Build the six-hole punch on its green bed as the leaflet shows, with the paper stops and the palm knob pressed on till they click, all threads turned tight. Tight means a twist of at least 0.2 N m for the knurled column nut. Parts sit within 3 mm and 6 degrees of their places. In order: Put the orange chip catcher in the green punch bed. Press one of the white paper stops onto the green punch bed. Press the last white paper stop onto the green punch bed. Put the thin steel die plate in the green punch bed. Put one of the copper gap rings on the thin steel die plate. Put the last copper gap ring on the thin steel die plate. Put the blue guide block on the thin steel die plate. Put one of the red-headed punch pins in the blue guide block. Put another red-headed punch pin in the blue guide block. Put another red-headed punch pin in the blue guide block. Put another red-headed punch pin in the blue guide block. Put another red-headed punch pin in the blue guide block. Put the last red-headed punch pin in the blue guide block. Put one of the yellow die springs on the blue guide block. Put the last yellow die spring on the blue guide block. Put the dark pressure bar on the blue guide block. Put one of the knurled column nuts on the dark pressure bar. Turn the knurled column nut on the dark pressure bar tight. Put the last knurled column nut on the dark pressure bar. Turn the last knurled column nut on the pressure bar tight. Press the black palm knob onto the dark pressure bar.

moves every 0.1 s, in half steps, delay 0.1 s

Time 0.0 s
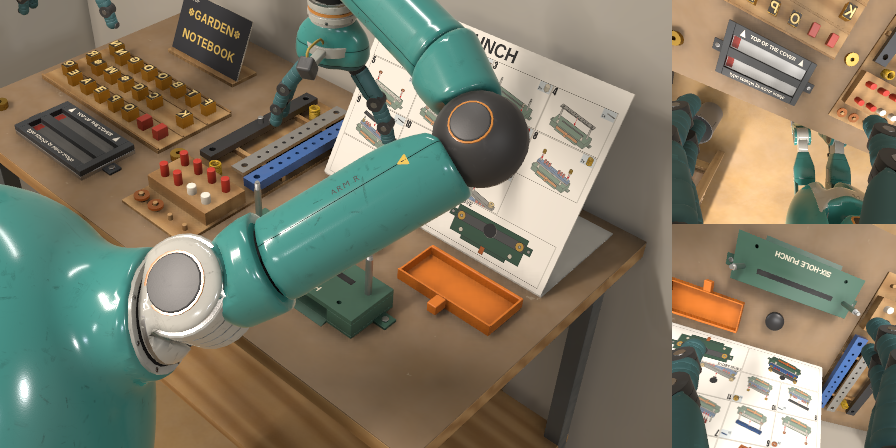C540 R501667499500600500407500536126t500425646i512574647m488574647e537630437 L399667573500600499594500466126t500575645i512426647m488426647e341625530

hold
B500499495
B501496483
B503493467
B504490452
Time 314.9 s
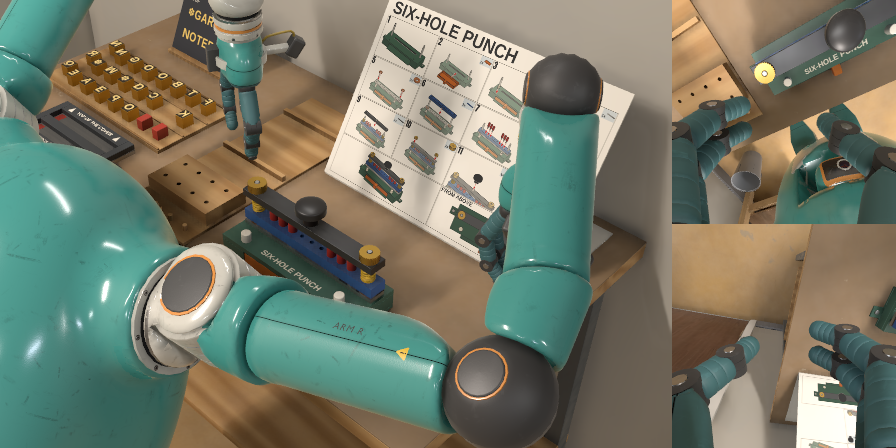C540 R555677439500600499413500550040t500471646i512528646m488528646e536649374 L469675509499600500545500411053t500536646i512465646m488466647e417625561

L466480517500424500500e452476503
L472490515500438500500e463488503
L483502510500456500500e483504507
L491512506500476500500e498514510
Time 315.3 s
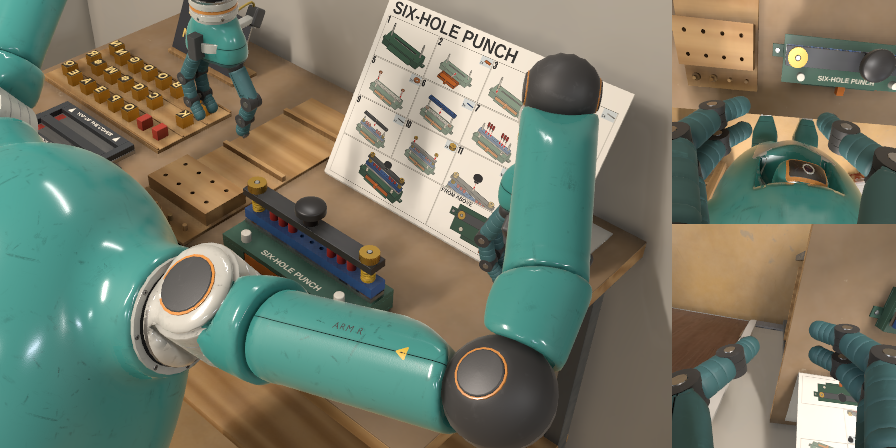C540 R555677439500600499413500550040t500471646i512528646m488528646e536649374 L463673512500600500581500441053t500536646i512465646m488466647e409622562

L496514502e504512508
L500508500500498500500e505506503
hold
L500500500
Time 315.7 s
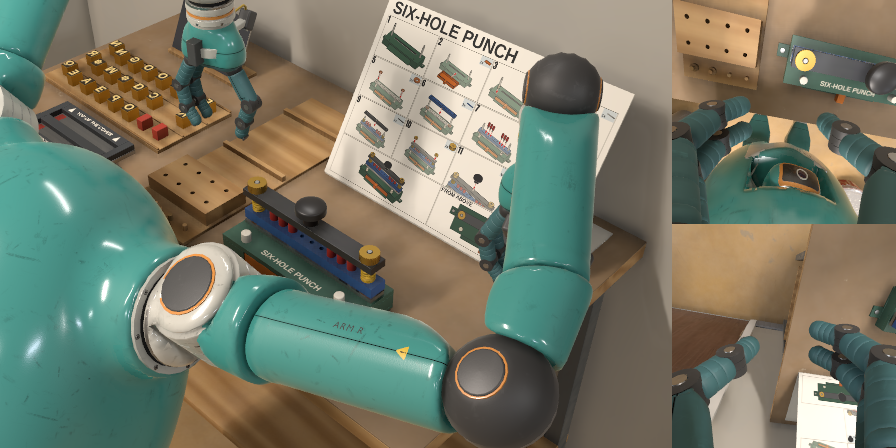C540 R555677439500600499413500550040t500471646i512528646m488528646e536649374 L463675512500600500583500444053t500536646i512465646m488466647e409624563

hold
hold
hold
hold
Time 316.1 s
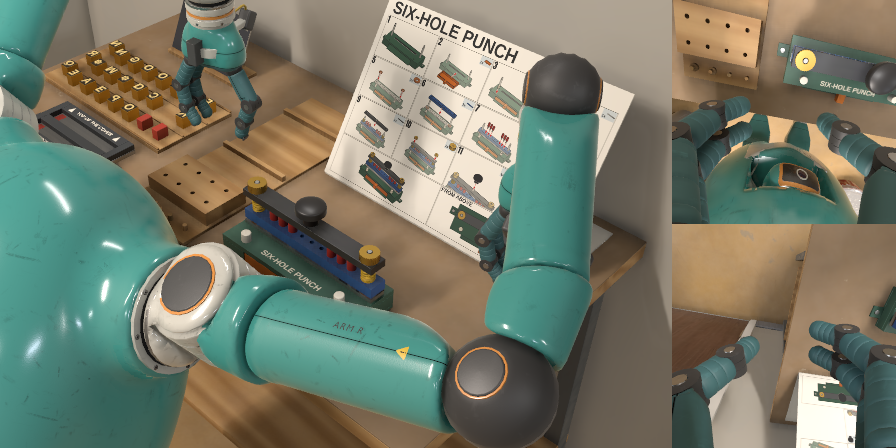C540 R555677439500600499413500550040t500471646i512528646m488528646e536649374 L463674512500600500583500444053t500536646i512465646m488466647e409624564

hold
hold
hold
hold
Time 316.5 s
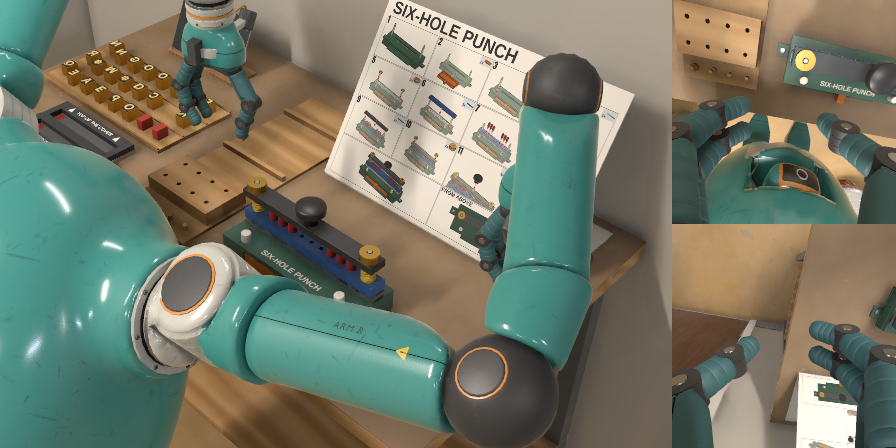C540 R555677439500600499413500550040t500471646i512528646m488528646e536649374 L463674512500600500583500444053t500536646i512465646m488466647e409624564

done
